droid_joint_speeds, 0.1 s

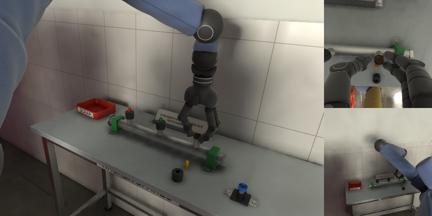R joints 120 8 103 113 62 20 -74, 466 -745 901, 0 0 -100, -76 -65 0, 27, tips 0 -26 177, 15 24 178, -15 23 178. Torso joints 561. Base. Camera -159 -408 1293, 87 -29 -40, -30 -95 4

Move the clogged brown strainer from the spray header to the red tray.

[0.00, 0.00, 0.00, 0.00, 0.00, 0.00, 0.00, 0.88, 0.000, 0.016, 0.000, 0.000, -0.022, 0.000, 0.000, -0.020, 0.006, 0.000, 0.000, 0.000, 0.00]
